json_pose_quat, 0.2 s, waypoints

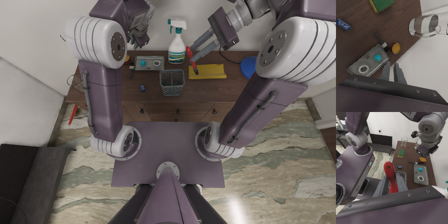R 371 -92 306, -13 71 -70, 92 35 19, 27. L 568 184 186, 40 37 -84, 62 57 54, 14. Camera -2 0 656, 36 0 -93, 1 -100 0
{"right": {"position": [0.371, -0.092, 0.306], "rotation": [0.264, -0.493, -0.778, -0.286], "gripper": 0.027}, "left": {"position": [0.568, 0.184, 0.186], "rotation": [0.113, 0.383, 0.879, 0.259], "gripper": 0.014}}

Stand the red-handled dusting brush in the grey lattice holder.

{"right": {"position": [0.382, -0.045, 0.315], "rotation": [0.312, -0.534, -0.718, -0.320], "gripper": 0.018}, "left": {"position": [0.567, 0.184, 0.186]}}
